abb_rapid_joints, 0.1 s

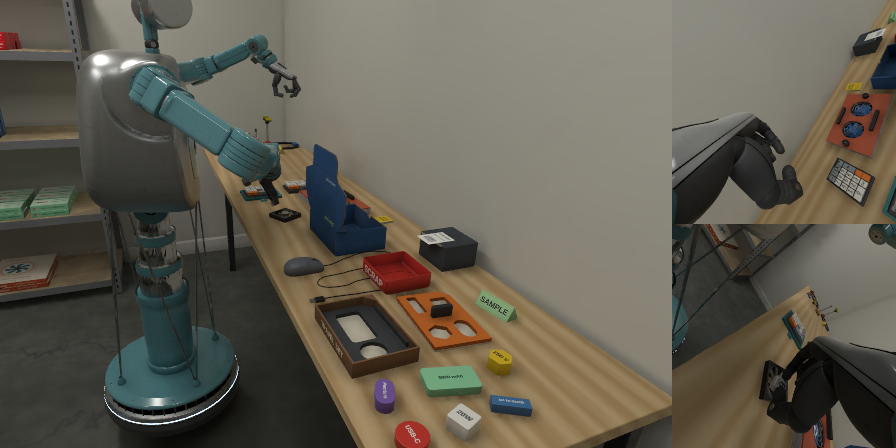R joints 63 53 -90 123 56 -37 -24, 374 -101 880, 32 4 -95, -4 100 3, 6, tips 18 32 107, 18 61 108, 6 45 66. L joints 94 64 -66 105 82 -75 20, 521 299 1163, 3 -1 -100, -94 35 -3, 12, tips 18 -28 106, 17 -66 108, 7 -43 74. Torso joints 342. Base. Camera 76 -1428 1358, 34 86 -38, 94 -35 3
T_ROB_R: MoveAbsJ [62.8,53.0,-89.5,123.2,55.8,-37.4,-23.7], vmax, fine, tool0;
T_ROB_R: g_MoveTo 6.2;
T_ROB_R: Set_thumb [18.1,31.5,106.5];
T_ROB_R: Set_index [18.1,60.8,107.7];
T_ROB_R: Set_middle [6.1,44.5,65.8];
T_ROB_L: MoveAbsJ [93.7,64.2,-65.7,105.0,81.5,-75.4,20.3], vmax, fine, tool0;
T_ROB_L: g_MoveTo 11.7;
T_ROB_L: Set_thumb [17.6,-27.8,106.2];
T_ROB_L: Set_index [17.4,-66.0,107.8];
T_ROB_L: Set_middle [6.7,-43.0,74.2];
Set_torso [342.3];
Set_base [0.0,0.0,0.0];

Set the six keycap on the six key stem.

T_ROB_R: MoveAbsJ [60.5,40.5,-87.2,119.4,47.3,-44.0,-14.3], vmax, fine, tool0;
T_ROB_R: g_MoveTo 0.0;
T_ROB_R: Set_thumb [18.1,34.5,104.5];
T_ROB_R: Set_index [19.1,55.8,105.7];
T_ROB_R: Set_middle [6.1,44.5,64.8];
T_ROB_L: MoveAbsJ [93.7,64.3,-65.7,105.0,81.6,-75.3,20.2], vmax, fine, tool0;
T_ROB_L: Set_thumb [17.8,-27.9,107.0];
T_ROB_L: Set_index [17.8,-65.5,107.8];
T_ROB_L: Set_middle [6.7,-43.0,74.3];
